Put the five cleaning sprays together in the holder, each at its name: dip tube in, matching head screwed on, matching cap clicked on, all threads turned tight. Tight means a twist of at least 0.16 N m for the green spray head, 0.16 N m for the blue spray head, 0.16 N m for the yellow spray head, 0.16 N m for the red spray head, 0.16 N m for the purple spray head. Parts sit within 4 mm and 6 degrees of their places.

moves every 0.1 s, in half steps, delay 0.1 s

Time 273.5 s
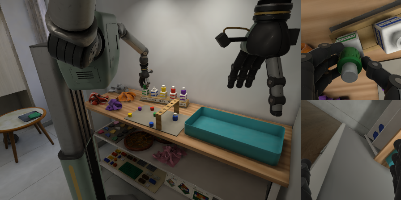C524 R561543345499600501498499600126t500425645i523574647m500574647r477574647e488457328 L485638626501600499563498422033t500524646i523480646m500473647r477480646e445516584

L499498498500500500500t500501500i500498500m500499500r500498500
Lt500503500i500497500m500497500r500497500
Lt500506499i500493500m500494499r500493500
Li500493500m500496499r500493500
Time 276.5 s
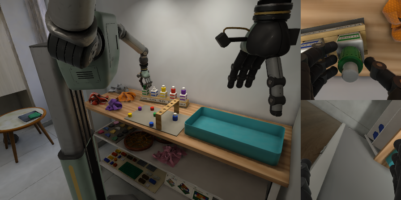C524 R561543345499600501498499600126t500425645i523574647m500574647r477574647e488457328 L484638627501600499418502557043t500531645i523471647m500470647r477471646e444517584

L497498497500394500500
L497498497500394500500
L499498496500394500500
L499498498500394500500
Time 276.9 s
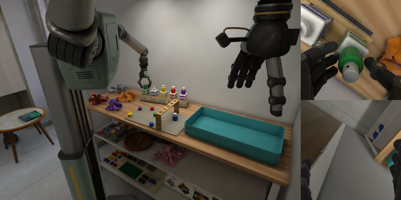C524 R561543345499600501498499600126t500425645i523574647m500574647r477574647e488457328 L485638627501600499404501472043t500531645i523471647m500470647r477471646e444517584

L497498499500394500500
L497496497500398500500t500498500i500502500m500502500r500501501
L497496497500410500500t500495500i500506500m500505500r500504501
L499498498500430500500m500505500r500504500
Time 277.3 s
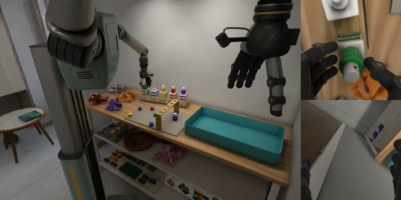C524 R561543345499600501498499600126t500425645i523574647m500574647r477574647e488457328 L484638627501600499442500419041t500530645i523471647m500471647r477472647e444518584

L499498498500460500500t500495500i500506500m500505500r500505500
L499498498500486500500t500495500i500504500m500505500r500505500
Lt500495499i500503499m500503499r500503499
Lt500486495i500507498m500508498r500507498
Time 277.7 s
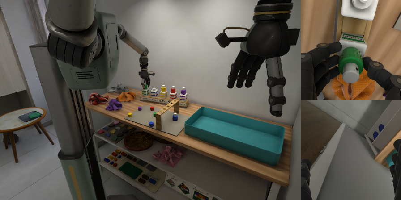C524 R561543345499600501498499600126t500425645i523574647m500574647r477574647e488457328 L485638627501600499464499407032t500526645i523478647m500476647r477477647e444518584

Lt500477491i500511496m500513496r500511496
L497498497500504500500t500476490i500511496m500515495r500511496
L497496497500526500500t500478491i500510497m500520494r500510497
L495496497500554500500i500508498m500524493
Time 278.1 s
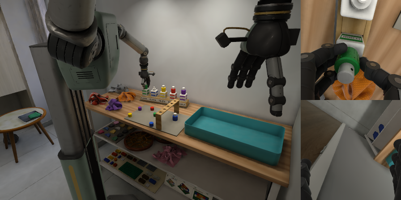C524 R561543345499600501498499600126t500425645i523574647m500574647r477574647e488457328 L485638626501600499461499408029t500519643i523486644m500472647r477487643e444518584

L495498497499578498500m500526492
L495498497500594500500t500480492e500506500
L497496499500604500500
L497496499500604500500
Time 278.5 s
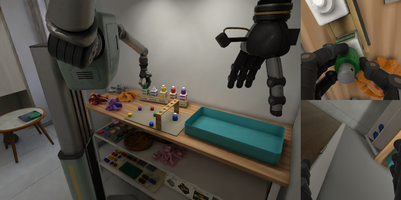C524 R561543345499600501498499600126t500425645i523574647m500574647r477574647e488457328 L484638627501600499415500447029t500519643i523487644m500473647r477489643e443518584

L496498499500602500500
L497498499500604500500
L498498501500604500500
L498498501500604500500
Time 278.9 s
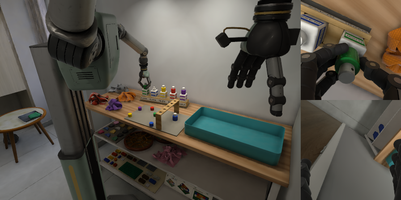C524 R561543345499600501498499600126t500425645i523574647m500574647r477574647e488457328 L484638627501600499402501520029t500519644i523488644m500473647r477489643e444517584

L498498501500604500500
L500498500502604499500
L500498500502604499500
L497498499502602499500
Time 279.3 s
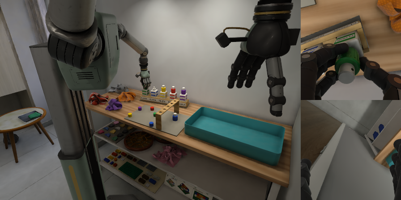C524 R561543345499600501498499600126t500425645i523574647m500574647r477574647e488457328 L484638627501600499452502588029t500519644i523488644m500473647r477489643e445517584

L499498498500604500500
L500496500502602499500
L502498499502604499500
L501498497502604499500
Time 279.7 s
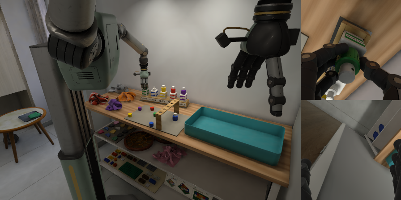C524 R561543345499600501498499600126t500425645i523574647m500574647r477574647e488457328 L485638627501600498527501596029t500519644i523488644m500473647r477489643e446516584

L499498498502604499500
L499496498502604499500e500506500
L499496498502604499500
L499498496502604499500
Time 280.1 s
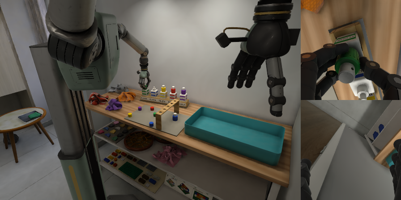C524 R561543345499600501498499600126t500425645i523574647m500574647r477574647e488457328 L485638627501600498581500559029t500519644i523488644m500473647r477489643e446517584

L497498497502604499500
L497496497500604500500
L497496497500596500500t500478490m500529490r500499501
L495496497502582499500i500506498r500496503
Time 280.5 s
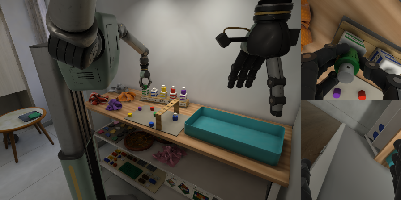C524 R561543345499600501498499600126t500425645i523574647m500574647r477574647e488457328 L485638626501600498598499481029t500519644i523489644m500472648r477495641e446516584

L496496499502564499500
L496498499500544500500
L496498499500524500500
hold
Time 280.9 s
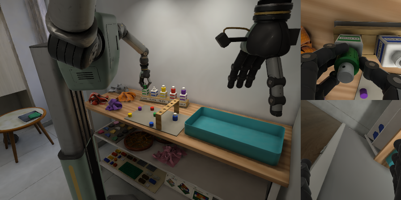C524 R561543345499600501498499600126t500425645i523574647m500574647r477574647e488457328 L485638626501600499586499450028t500518644i523488644m500472648r477496642e446516584

Lt500479491i500507497m500530489r500493502
hold
Lt500484494i500505498m500523493r500495502
Lt500495499i500501500m500508499r500498501
Lt500501500i500499500m500500501r500500501
Lm500499500r500499501
Li500499500r500498501
